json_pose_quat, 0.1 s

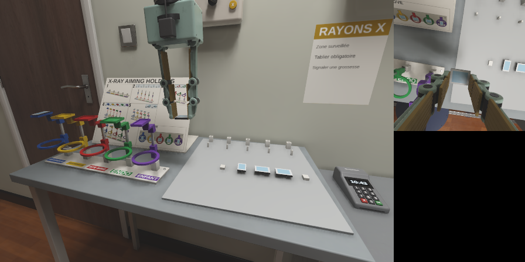R 586 -209 189, 0 -4 -100, 5 -100 4, 39. Camera 135 -400 284, 90 30 -31, 31 -95 -1
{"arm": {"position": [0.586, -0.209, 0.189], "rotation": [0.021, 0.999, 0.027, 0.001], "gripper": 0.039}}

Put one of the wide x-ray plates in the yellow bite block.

{"arm": {"position": [0.575, -0.160, 0.207], "rotation": [0.019, 0.999, 0.031, -0.003], "gripper": 0.030}}
